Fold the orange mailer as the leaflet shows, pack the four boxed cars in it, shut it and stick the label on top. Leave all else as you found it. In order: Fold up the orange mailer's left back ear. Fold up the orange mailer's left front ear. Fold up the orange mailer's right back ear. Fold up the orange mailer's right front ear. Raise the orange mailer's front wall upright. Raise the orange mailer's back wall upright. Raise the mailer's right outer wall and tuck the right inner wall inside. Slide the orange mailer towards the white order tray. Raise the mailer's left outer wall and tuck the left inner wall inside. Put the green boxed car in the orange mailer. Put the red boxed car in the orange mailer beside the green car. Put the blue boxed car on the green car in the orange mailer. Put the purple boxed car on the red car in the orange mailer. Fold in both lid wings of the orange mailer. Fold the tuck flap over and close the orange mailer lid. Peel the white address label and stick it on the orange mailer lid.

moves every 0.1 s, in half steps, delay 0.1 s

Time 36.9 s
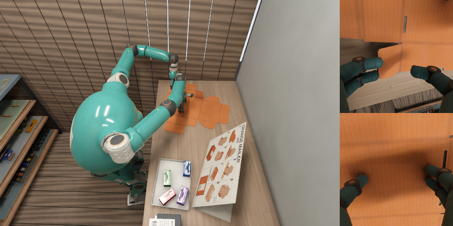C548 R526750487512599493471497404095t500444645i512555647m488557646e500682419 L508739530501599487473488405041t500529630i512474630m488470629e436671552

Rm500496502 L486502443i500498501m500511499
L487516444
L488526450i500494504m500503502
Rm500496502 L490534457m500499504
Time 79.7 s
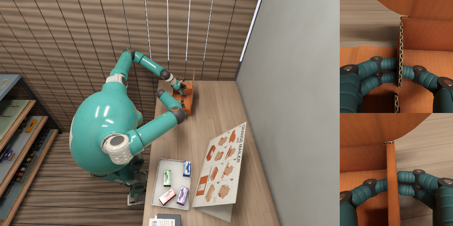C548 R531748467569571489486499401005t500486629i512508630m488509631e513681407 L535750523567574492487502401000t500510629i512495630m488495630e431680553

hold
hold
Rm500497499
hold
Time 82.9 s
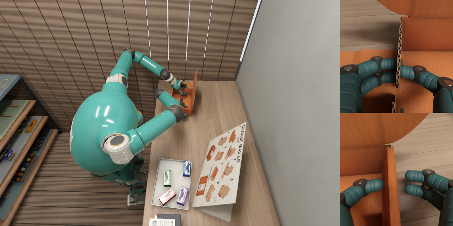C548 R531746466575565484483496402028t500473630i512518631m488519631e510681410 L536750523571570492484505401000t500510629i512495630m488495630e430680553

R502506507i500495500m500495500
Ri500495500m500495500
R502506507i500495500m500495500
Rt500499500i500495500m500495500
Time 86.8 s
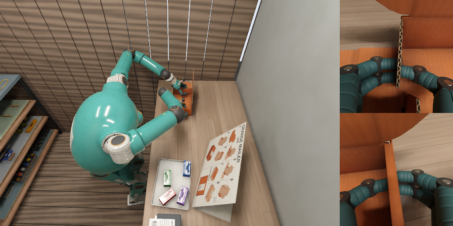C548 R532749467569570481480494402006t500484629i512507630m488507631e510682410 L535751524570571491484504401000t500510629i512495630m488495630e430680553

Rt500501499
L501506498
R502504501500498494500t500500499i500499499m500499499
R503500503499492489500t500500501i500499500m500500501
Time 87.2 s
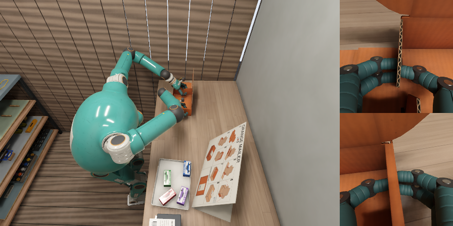C548 R531749467570569481480494402006t500483628i512507631m488507631e509682410 L535751524571570491484504401000t500510629i512495630m488495630e430680553

R505498504500490487500t500499500i500501500m500501500
R503500503502492491500t500497500i500502499m500502499
R502500501502494494500t500495500i500503499m500503499
R502498501t500492501i500511499m500511499
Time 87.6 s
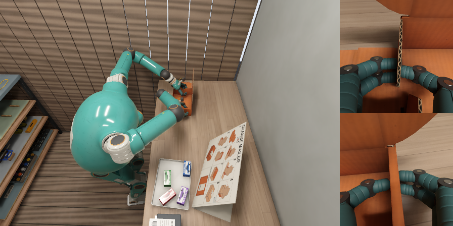C548 R532747468575565486484496401011t500482629i512510631m488510632e510681410 L535751524571570491484504401000t500510629i512495630m488495630e430680553

R502500501503496497500t500495501i500513499m500514499
R500502500501498498500t500499500i500510499m500510499 Lm500514491
Ri500504500m500504499
Rt500502500
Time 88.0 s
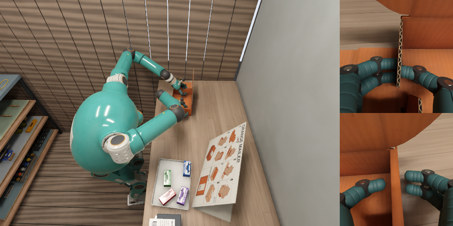C548 R532747468576564487486497401028t500476629i512521630m488522631e510680410 L535751524571570491484504401000t500510629i512495630m488495630e430680553

Rm500499500
hold
hold
R498504499
hold
R500504497
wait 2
Rt500503500i500496500m500496500 Lt500487491i500511494m500511493
Rt500504500i500495500m500495500 Lt500495497i500504498m500504498
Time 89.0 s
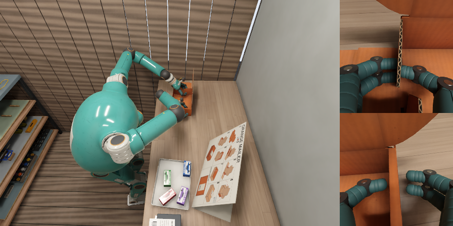C548 R532747467576564487486497401025t500479629i512521630m488521630e510680409 L535751524571570491484504401000t500510629i512495630m488495630e430680553

Rt500504500i500495500m500495500 Lt500501500i500499500m500499500
Rt500503500i500495500m500495500 Lt500502500i500498500m500498500
Rt500503500i500495500m500495500 Lt500503500i500497500m500497500
Rt500503500i500495500m500495500 Lt500504500i500496500m500496500
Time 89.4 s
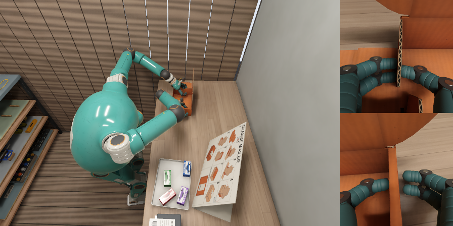C548 R532747467576564487486497401016t500482629i512515630m488515631e510680409 L535751524571570491484504401001t500512629i512494630m488494630e430680553

Rt500503500i500495500m500495500 Lt500513501i500486500m500485501
Rt500504500i500495500m500495500 Lt500518501i500481500m500479501
Rt500499500i500495500m500495500 Lt500513500i500483500m500477500
Ri500495500m500495500 Lt500506500m500477500
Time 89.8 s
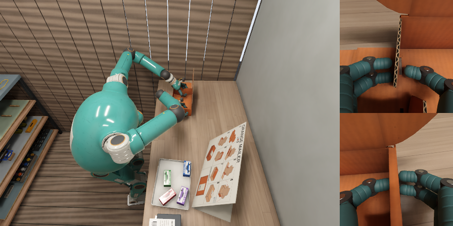C548 R532747467575564487486497401007t500485630i512510631m488510631e510680409 L535751524571570491484504401029t500526630i512479630m488481629e430681553

Rt500502498i500499499m500499499 Lm500482500
Rt500506497i500498498m500498498 Lm500487500
Rt500509496i500496497m500496497 Lm500493501
Rt500508496i500495497m500495497 Lt500500499m500498502
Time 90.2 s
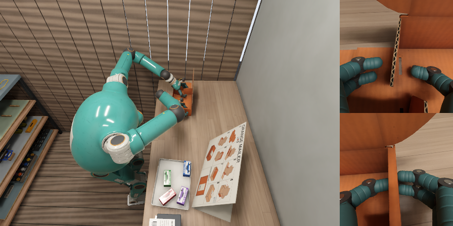C548 R532747467575564487486497401006t500486629i512509630m488509631e510680409 L535751524571570491484504401045t500529630i512472630m488462628e430681553

Rt500508496i500494497m500494497 Lm500501502
Rm500493497 Lm500503503
L502498501m500505503
L497476500499496504500m500506503
L497450500496492507500m500507502
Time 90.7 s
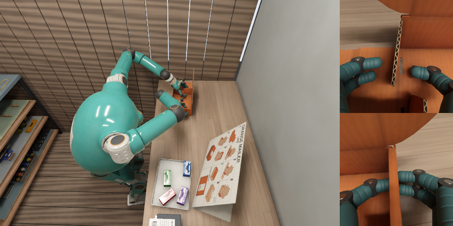C548 R532747467575564487486497401004t500487629i512508630m488508631e510680409 L535749524570571492485503401043t500529629i512472630m488466631e430679553

L496434502497490510500m500506499
L492436503497492513500
L483444517499494520500
L476456524500498524500
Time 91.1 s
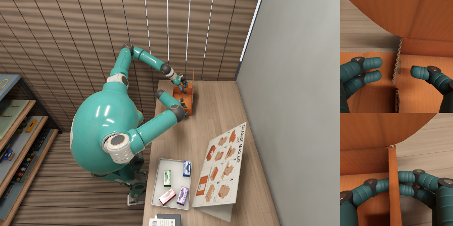C548 R532747467575564487486497401004t500487629i512508630m488508631e510680409 L533737525564576495491501400041t500529629i512472630m488471631e429669552

L488476511500502518500m500501500
R500502497 L503494490499504510500
R498502477501502498500 L511502481499506507500
R498502453501504498500 L513502479499506507500
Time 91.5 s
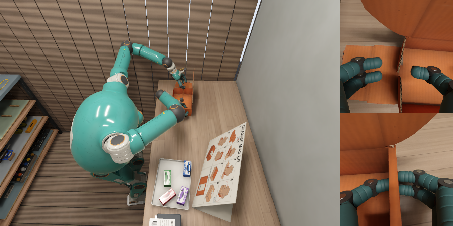C548 R532747467575564487486497401004t500487629i512508630m488508631e512680408 L531733526555584494490500400040t500529629i512472630m488472631e431669552

R500502442498506499500 L513502479499506507500
R497502442498506499500e522484471 L514502480500506506500
R497502442500506497500e518472476 L513504482500506506500
R497502442e513464479 L511504481499504507500
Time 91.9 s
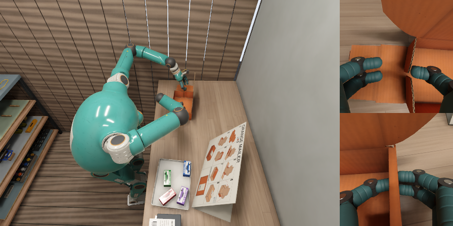C548 R531747455575564484482497402004t500487629i512508630m488508631e516676402 L534733522550586492486499401040t500529629i512472630m488472631e436674552

R498502441500506500500e510462482 L513502479500504506500
R498502441500506500500 L513502479500506506500
R499502443498506499500 L511504481499506507500
R499502446498506499500e511486478 L513500482499504504500
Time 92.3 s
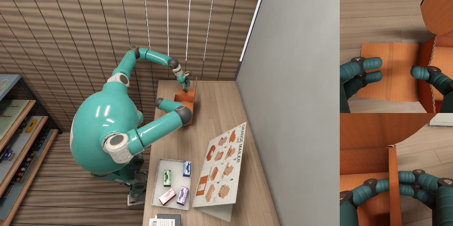C548 R530747442574565482478498402004t500487629i512508630m488508631e520671396 L537734518545588490482498402040t500529629i512472630m488472631e442678551

R499502465e503484490 L508502488500502503500
hold
hold
hold
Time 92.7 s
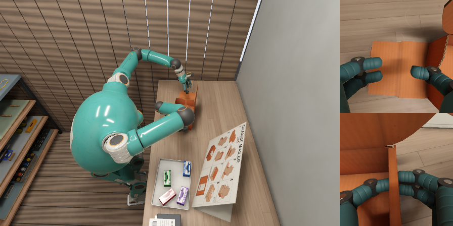C548 R530747436574565480476497403004t500487629i512508630m488508631e520668394 L538734516544589489481498402040t500529629i512472630m488472631e444680551

hold
hold
L498498499
hold
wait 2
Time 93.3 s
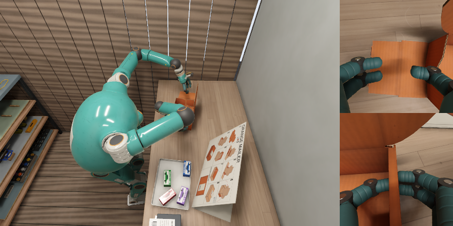C548 R530747436574565480476497403004t500487629i512508630m488508631e520668394 L538734515544589489481498402040t500529629i512472630m488472631e444679551

Rt500504499i500497499m500496498 L501510508499502510500
Rt500499500i500499500m500499500 L500520518499502520500
Rt500498500i500501500m500501500 L501524520497502521500
R500502500500500500500t500497500i500503500m500503500 L500524518497502521500
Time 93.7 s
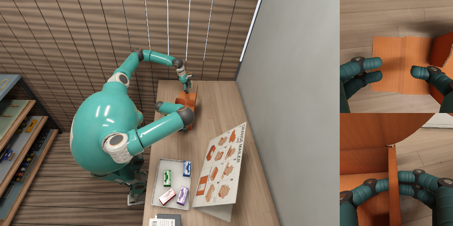C548 R530747436574565480476497403007t500485630i512509631m488509631e520668394 L538737519533594488480494402040t500529629i512472630m488472631e448682550

R492502506502500513500t500497500i500504500m500504500 L499524520499502523500
R485502511506500526500t500493500i500510500m500511500 L500524521499502523500
R481502513508500533500t500486500i500517500m500517500 L501524520499502523500
R478502513507500535500t500489500 L501524520499502523500
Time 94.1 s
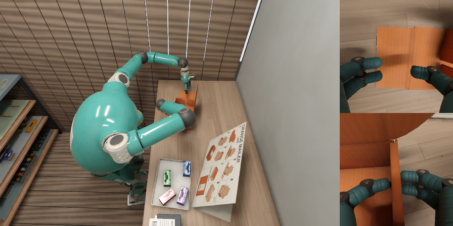C548 R527748438561577482476496403024t500477630i512518631m488519631e523668390 L537743523516598486480490403040t500529629i512472630m488472631e455685547

R481504513507500535500 L500524521499502523500
R481508513507500535500 L500522518499502520500
R482512511507500535500 L499514510500500513500
R482514511508500533500
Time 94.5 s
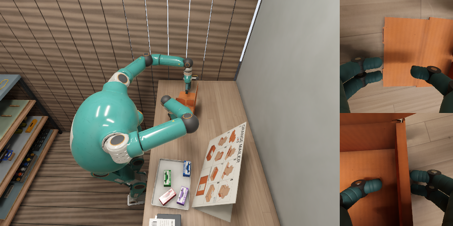C548 R522750441538591486476495403040t500470630i512528631m488527631e525671383 L537747527502599485481486403040t500529629i512472630m488472631e462688544

R484514513508500533500
R485516511506500529500
R491524508504500520500
R496528502
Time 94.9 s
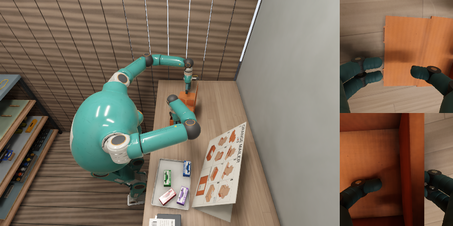C548 R518754443519598491477495403039t500471628i512528631m488528631e527676379 L537747527502599485481486403040t500529629i512472630m488472631e462688544

R497522497
R497520497 L502502501
Rt500499503
Rt500499504
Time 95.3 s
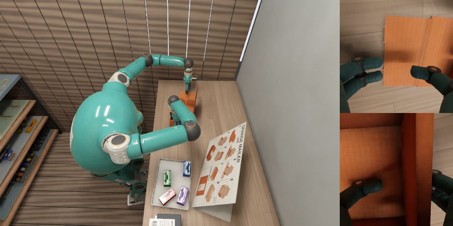C548 R518754443518598492477496403039t500472627i512528631m488529630e527677379 L536747527502599485481486403040t500529629i512472630m488472631e462688544

hold
Rt500498505
Rm500499502
hold
Rt500497505i500499499
hold
Rt500496505 L503500503
hold
L503512503
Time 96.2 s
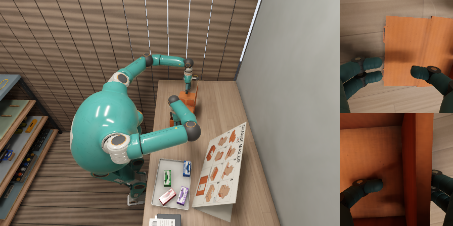C548 R518754444518598492477497403039t500472628i512528630m488529630e527676378 L537747527502599485482486403040t500529629i512472630m488472631e462688544

Rm500498502 L505534507502502501500
Rt500495506 L505544507
L503534503
L503518497
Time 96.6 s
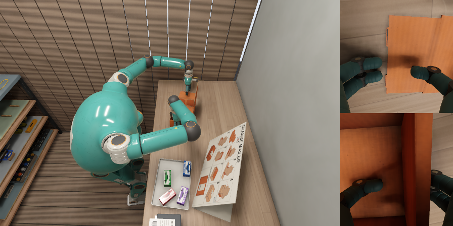C548 R518754443518598492477497403039t500472629i512528630m488528631e527676378 L537753528501599486481487403040t500529629i512472630m488473630e463691543

Ri500499500 L499512486
Rt500494505m500499501 L497512479i500499501m500499502
L495512478m500499502
L496510480
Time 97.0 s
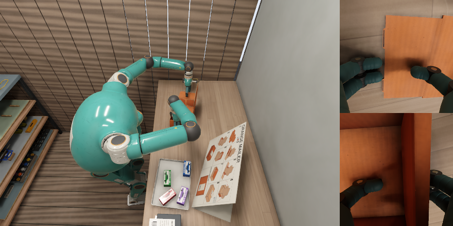C548 R518754443518598492477497403039t500472629i512528630m488528631e527676378 L537754525502599487481488403040t500529629i512472630m488472629e463691543

Ri500499500 L498506487m500500503
Rm500499500 L498500490i500501501
Rt500493505 L499494492
L499488492i500503500m500504502
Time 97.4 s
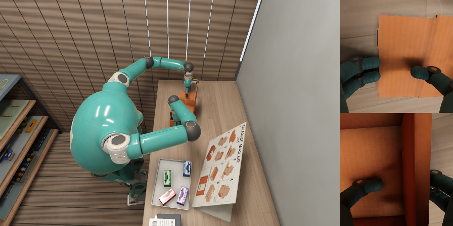C548 R518754443518598492477497403039t500472629i512528631m488528631e527676378 L537753525502599487481488403044t500529629i512469631m488468631e463691543

L499480492i500504499
L499472489497502497500i500506498m500507499
Rt500492506 L496468483
L495464475i500507497m500509497
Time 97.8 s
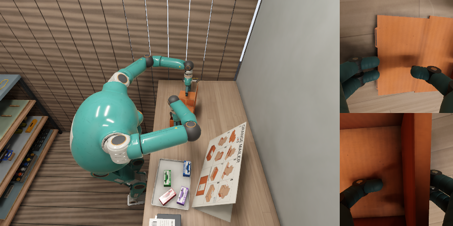C548 R518754443518598493477497403039t500472629i512528631m488528631e527676378 L536748524502599486480487403044t500529629i512469632m488467633e462689544

L495462466498500499500i500502499m500511496
L492464457497500497500i500499500m500514495
Rt500491506 L489470446497500497500m500516495
L488482437497500497500m500518495e499488502
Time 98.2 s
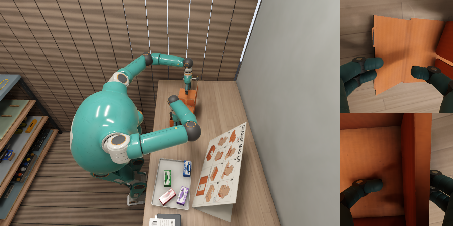C548 R518754443518598492477497403039t500472629i512528631m488528631e527676378 L535739518505599487480488403044t500529629i512473630m488464632e461685545

L488496431496500499500m500517496
Ri500499500 L493506462i500498501m500512499
L506500518m500500502
Ri500501500 L514500560497500500500m500493503
